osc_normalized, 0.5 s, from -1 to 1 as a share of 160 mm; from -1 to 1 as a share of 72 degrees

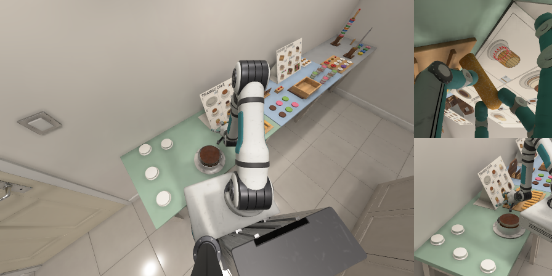R 560 -157 80, 80 -26 -55, 52 -17 84, 37, tips 0 -24 144, 94 -31 143, 19 21 146, -18 21 145, -94 -30 143. Base. Camera 8 165 888, 51 -17 -84, -31 -95 0

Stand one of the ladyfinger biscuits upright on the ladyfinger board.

[0.017, -0.007, -0.076, 0.010, -0.043, 0.008, 0.72, 0.000, 0.000, 0.000, 0.000, 0.000, 0.000, 0.000, 0.000, 0.000, 0.000, 0.000, 0.000, 0.000, 0.000, 0.000, 0.000, 0.000, 0.000]
